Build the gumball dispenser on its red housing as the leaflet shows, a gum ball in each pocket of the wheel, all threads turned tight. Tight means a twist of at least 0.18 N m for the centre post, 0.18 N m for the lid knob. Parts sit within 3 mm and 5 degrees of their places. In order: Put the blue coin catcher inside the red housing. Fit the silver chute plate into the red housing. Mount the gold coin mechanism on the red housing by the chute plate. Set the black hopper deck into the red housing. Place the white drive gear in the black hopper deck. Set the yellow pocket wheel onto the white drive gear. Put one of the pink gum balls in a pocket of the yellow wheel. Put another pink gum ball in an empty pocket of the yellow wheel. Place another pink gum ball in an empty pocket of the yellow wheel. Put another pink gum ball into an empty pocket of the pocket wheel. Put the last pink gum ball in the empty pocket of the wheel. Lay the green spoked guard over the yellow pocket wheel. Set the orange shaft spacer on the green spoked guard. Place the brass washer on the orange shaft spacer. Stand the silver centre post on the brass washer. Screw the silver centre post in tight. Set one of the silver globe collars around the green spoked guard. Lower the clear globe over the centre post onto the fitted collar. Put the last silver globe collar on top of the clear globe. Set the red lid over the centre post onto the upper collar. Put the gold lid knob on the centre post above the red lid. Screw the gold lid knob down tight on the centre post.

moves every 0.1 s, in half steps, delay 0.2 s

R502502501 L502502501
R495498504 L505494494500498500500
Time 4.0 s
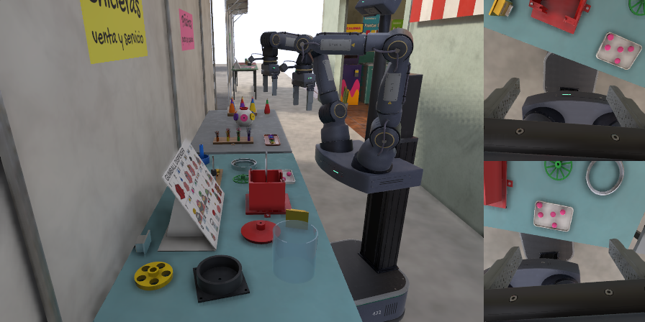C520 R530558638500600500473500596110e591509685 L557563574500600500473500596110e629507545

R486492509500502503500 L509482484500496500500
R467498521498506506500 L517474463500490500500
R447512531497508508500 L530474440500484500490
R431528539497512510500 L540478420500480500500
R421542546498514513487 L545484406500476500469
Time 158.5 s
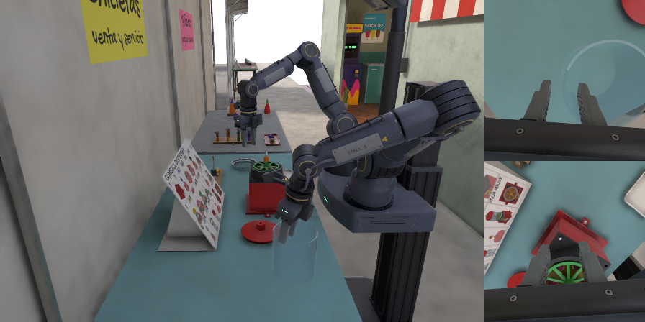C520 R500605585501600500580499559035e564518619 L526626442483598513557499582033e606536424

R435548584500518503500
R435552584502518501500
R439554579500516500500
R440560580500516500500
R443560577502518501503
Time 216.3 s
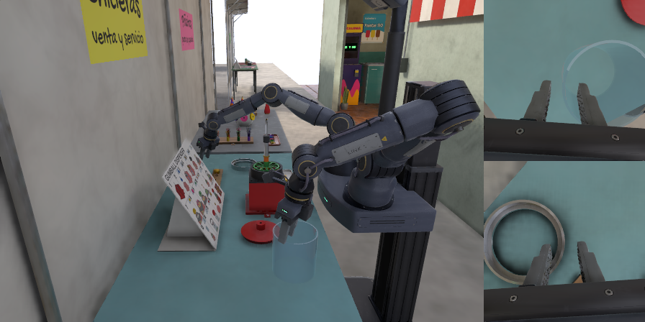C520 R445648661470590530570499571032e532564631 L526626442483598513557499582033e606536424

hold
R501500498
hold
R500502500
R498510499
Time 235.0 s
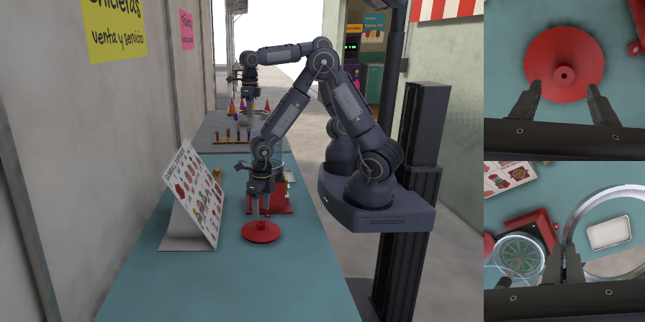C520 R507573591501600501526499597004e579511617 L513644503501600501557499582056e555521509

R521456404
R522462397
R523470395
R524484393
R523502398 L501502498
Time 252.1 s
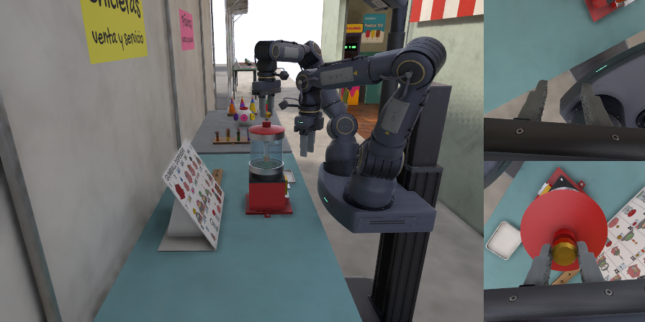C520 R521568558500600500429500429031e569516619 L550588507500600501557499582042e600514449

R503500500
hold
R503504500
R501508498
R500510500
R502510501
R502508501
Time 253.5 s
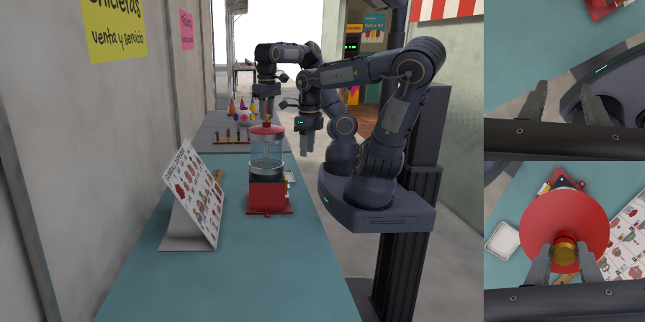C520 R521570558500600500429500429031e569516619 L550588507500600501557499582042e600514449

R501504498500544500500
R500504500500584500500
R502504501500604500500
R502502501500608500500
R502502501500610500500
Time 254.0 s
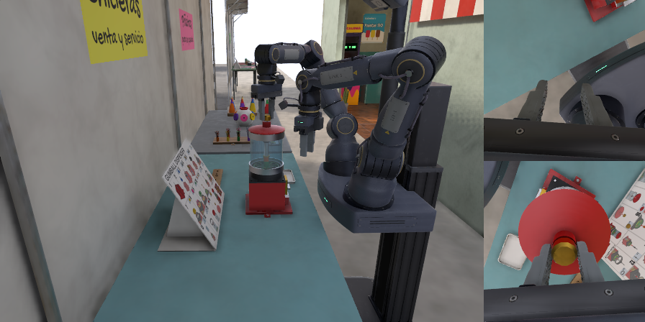C520 R521570558500600500407500463031e572514617 L550588507500600501557499582042e600514449

R502502501500608500500
R500502500500608500500
R500502500500606500500
R502502501500580500500
R502502501500554500500
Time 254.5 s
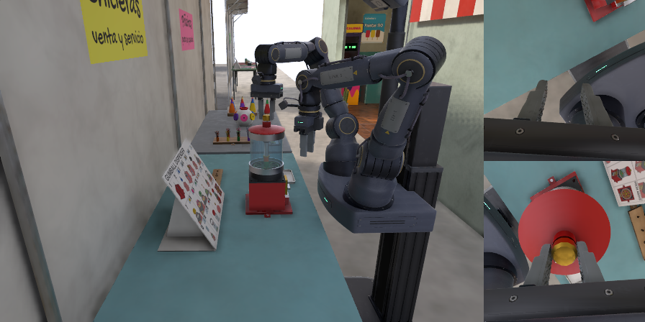C520 R521571558500600500418500557031e575512614 L550588507500600501557499582042e600514449

R502502501501540498500
R502502501501536498500
R502502501500534500500
R502502501500540500500
R502502501500566500500e498500499
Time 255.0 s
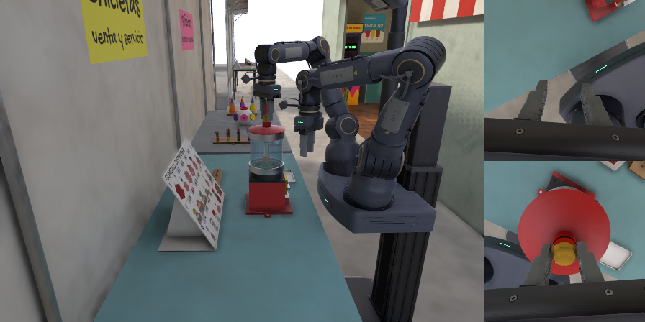C520 R521571558500600500452500588031e576511613 L550588507500600501557499582042e600514449

R502502501500592500500
R502502501500606500500
R502502501500610500500
R502502501500608500500
R502502501500608500500
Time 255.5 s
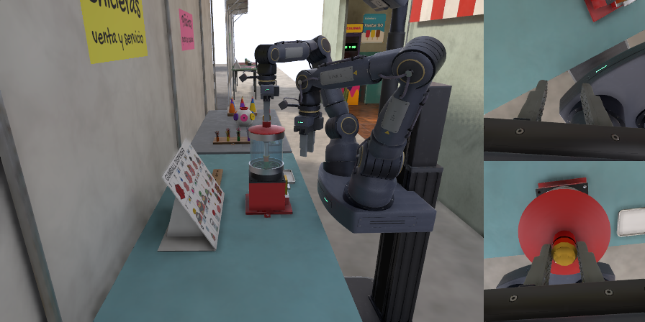C520 R521571558500600500523500597031e577510612 L550588507500600501557499582042e600514449

R502502501500610500500
R502502501501612498500
R502502501501608498500
R502502501500610500500
R502502501500608500500
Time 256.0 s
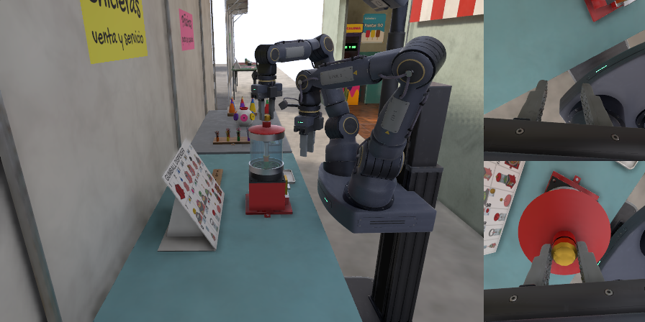C520 R521571558500600500594500534031e579509610 L550588507500600501557499582042e600514449

R502502501501600498510
R502502501500566500500
R502502501500526500500
hold
hold
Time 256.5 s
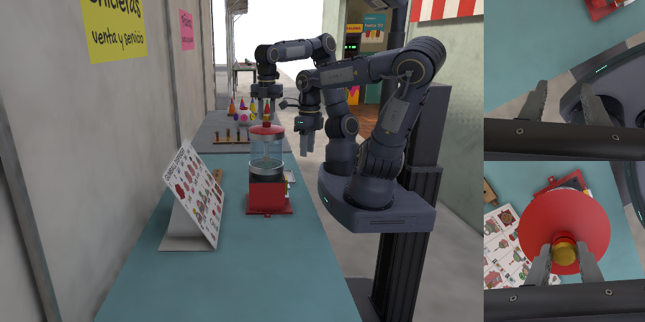C520 R521571558500600500591500458040e581508608 L550588507500600501557499582042e600514449

hold
R501502498500484500500
R501502498500464500500
R500502500500434500500
R502500501500406500500
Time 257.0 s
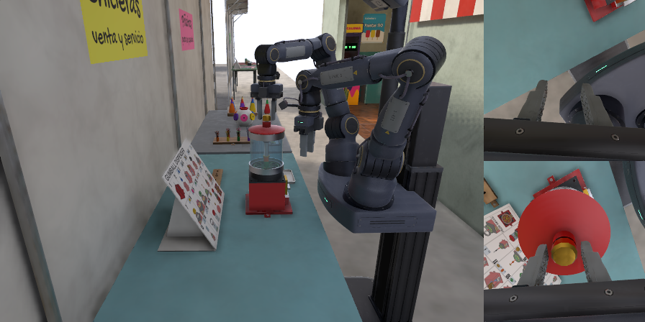C520 R521571558500600500595500469041e580509608 L550588507500600501557499582042e600514449

R502502501500390500500
R503502500500392500500
R503502500500390500500e489506512
R500502500500390500500
R499502502500392500500
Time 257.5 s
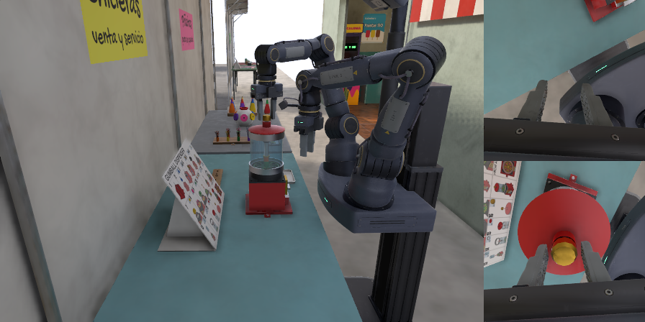C520 R521571558500600500581500558041e579510610 L550588507500600501557499582042e600514449

R502502501500392500500
R503502500500388500500
R502502501500388500500
R500500500500390500500
R500500500500388500500
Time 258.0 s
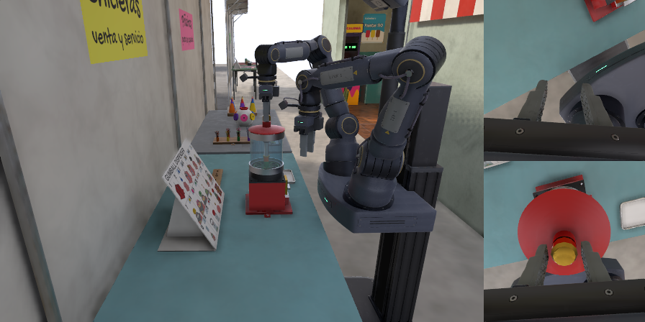C520 R521571558500600500496500600041e577511613 L550588507500600501557499582042e600514449

R501502498500390500500
R503502500500388500500
R502502501500392500500e486510515
R502502501500390500500
R502502501500392500500
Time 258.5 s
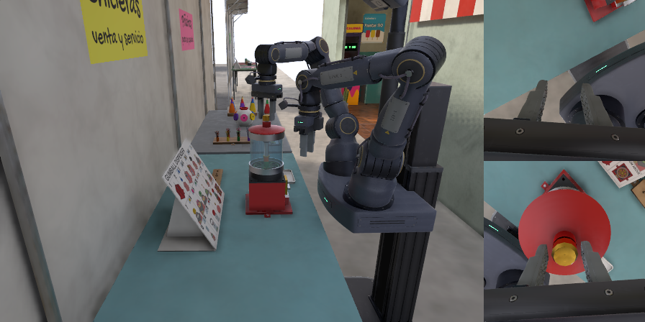C520 R521571558500600500413500549041e574513615 L550588507500600501557499582042e600514449

R503502500500390500500
R500502500500390500500
R500502500500390500500
R503502500500390500500
R502502501500388500500e481514516
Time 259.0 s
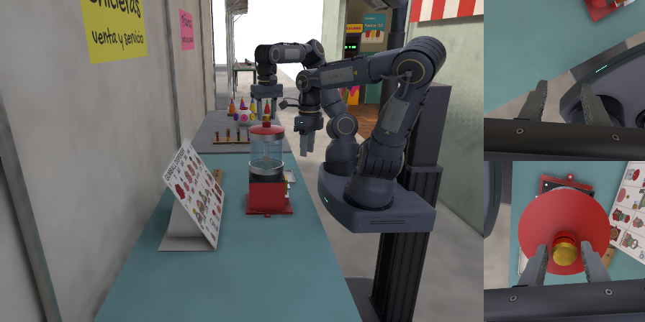C520 R521571558500600500411500454041e571515618 L550588507500600501557499582042e600514449

R500502500500390500500
R500502500500390500500
R503502500500388500500
R503502500498390499500
R502502501498392499500e470526517
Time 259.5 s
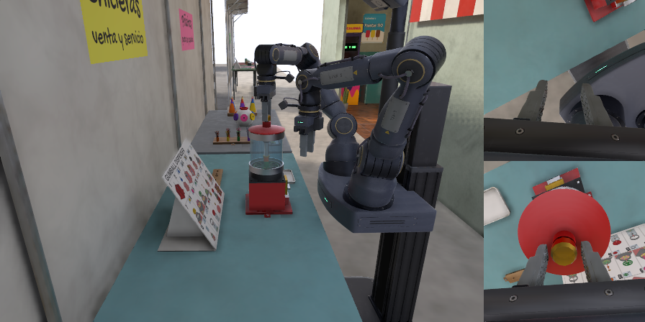C520 R521571558500600500492500400041e565519622 L550588507500600501557499582042e600514449

R500502500500398500500
R500502500499434502500
hold
R503502500500496500500
R503502500500500500460
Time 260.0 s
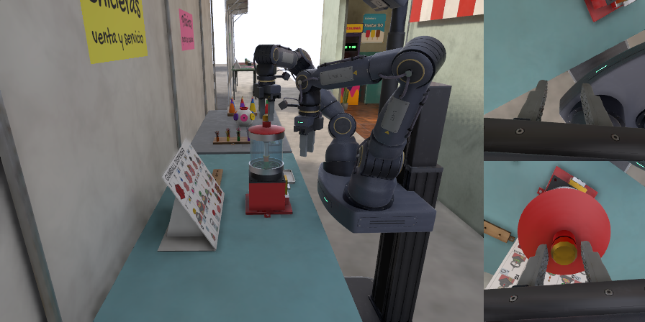C520 R521571558500600500558499418041e560523625 L550588507500600501557499582042e600514449

hold
hold
hold
hold
hold
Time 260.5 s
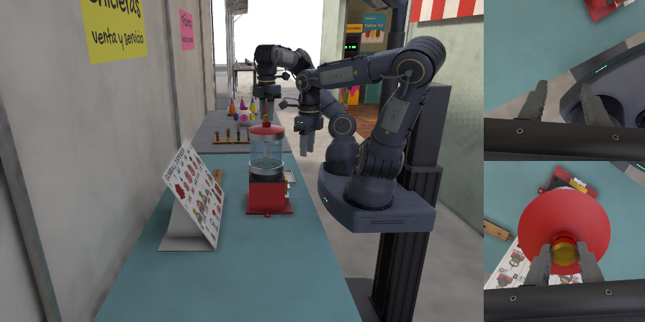C520 R521571558500600500558500418031e560523625 L550588507500600501557499582042e600514449

R503502500500546500500
R503502500500592500500
R503500500500612500500
R503500500501612498500
R503500500501612498500
R503500500500614500500
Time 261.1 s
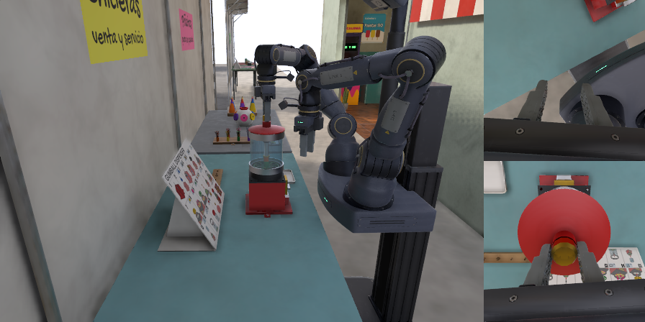C520 R521571558500600500489500401031e566519622 L550588507501600501557499582042e600514449

R503500500500612500500
R503500500500612500500
R503500500501614498500e510492490
R501500498501612498500
R502500501500612500500
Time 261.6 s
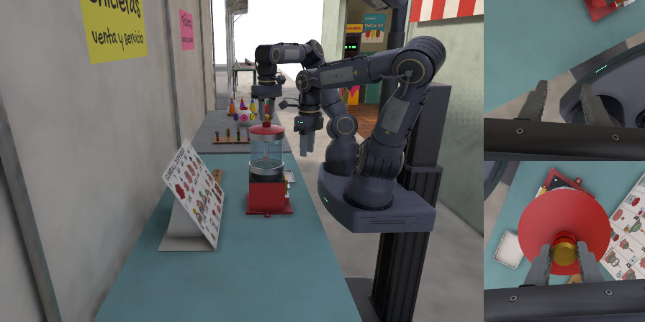C520 R521571558500600500409500459031e571515618 L550588507500600501557499582042e600514449

R502500501500612500500
R500500500501612498500
R501500498501612498500
R501500498500614500500
R500500500500614500500
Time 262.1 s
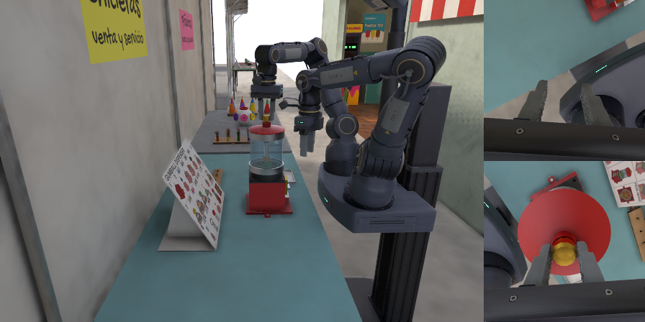C520 R521571558500600500418500557031e574512615 L550588507500600501557499582042e600514449

R500500500500614500500
R502500501500612500500
R500500500500614500500
R500500500500614500500
R502500501500614500500
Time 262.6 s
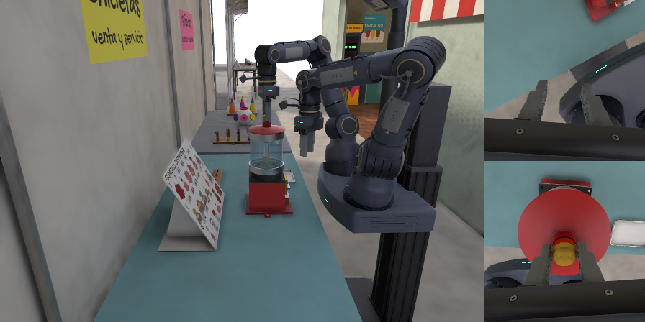C520 R521571558500600500506500600031e577510612 L550588507500600501557499582042e600514449

R502498501500614500500
R502498501500612500500
R502498501500612500500e502498497
R502498501500614500500
R502498501500614500500
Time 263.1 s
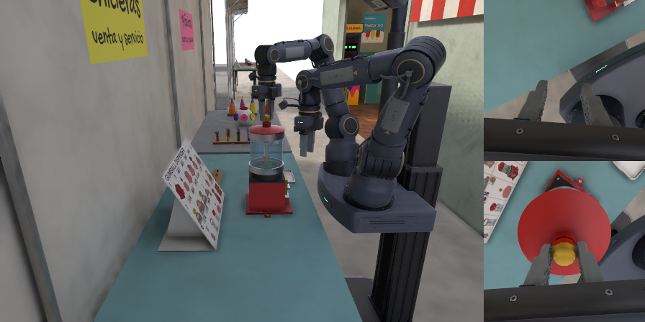C520 R521571558500600500588500547031e579509610 L550588507500600501557499582042e600514449

R502498501500614500500
R502498501500604500510
R502498501500568500500
R502498501500526500500
hold
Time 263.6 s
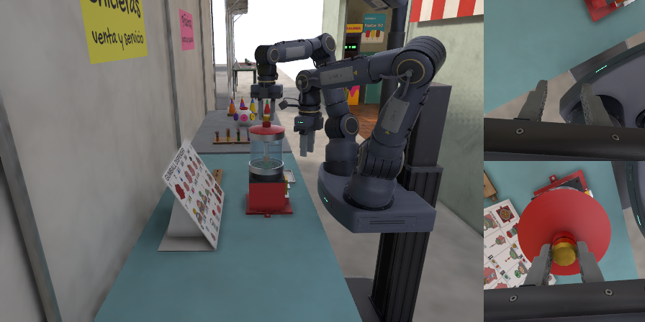C520 R521571558500600500591500460031e580509609 L550588507500600501557499582042e600514449

hold
hold
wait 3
R501504498500484500500
R501504498500464500500
R502504501500434500500
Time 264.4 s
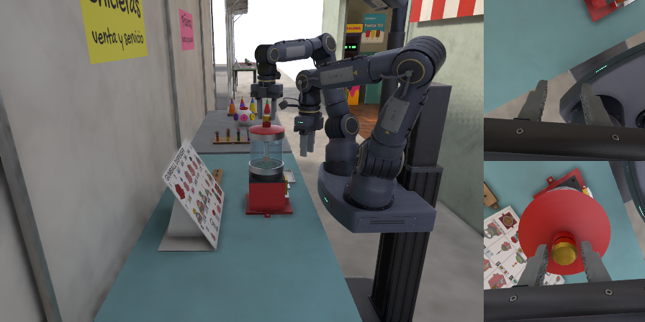C520 R521571558500600500591500459041e580509609 L550588507500600501557499582042e600514449

R502502501500406500500
R502502501500392500500
R500502500500392500500
R500502500500390500500
R502502501500390500500
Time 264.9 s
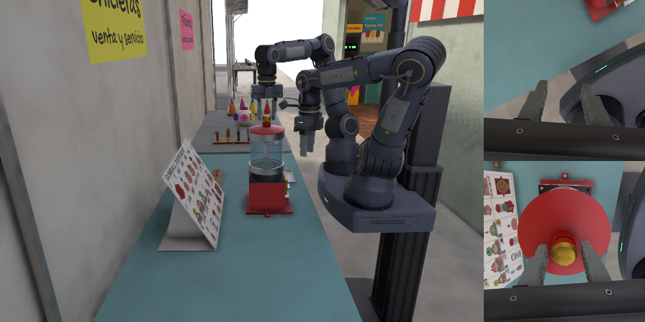C520 R521571558500600500595500531041e579509610 L550588507500600501557499582042e600514449

R502502501500388500500
R502502501500390500500e489506512
R501500498500390500500
R502502501500392500500
R502502501500390500500
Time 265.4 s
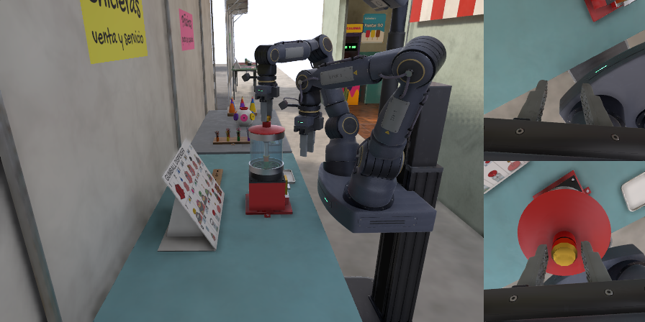C520 R521571558500600500525500597041e577510612 L550588507500600501557499582042e600514449

R502502501500390500500
R501500498500390500500
R501502498500390500500
R500502500500388500500
R502502501500388500500e486510515
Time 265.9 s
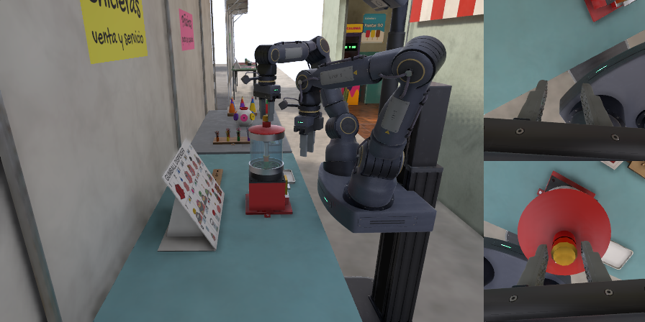C520 R521571558500600500432500574041e575512614 L550588507500600501557499582042e600514449

R502502501500390500500
R502502501500392500500
R501502498500390500500
R501502498500390500500
R502502501500388500500
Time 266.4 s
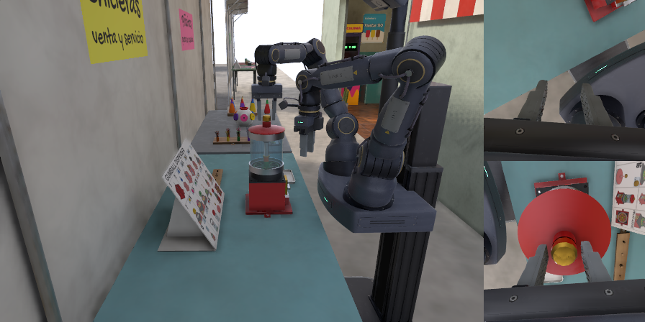C520 R521571558500600500402500482041e571514617 L550588507500600501557499582042e600514449

R502500501500388500500
R503502500498392499500e480516517
R500502500498390499500
R502502501500390500500
R503502500499388502500
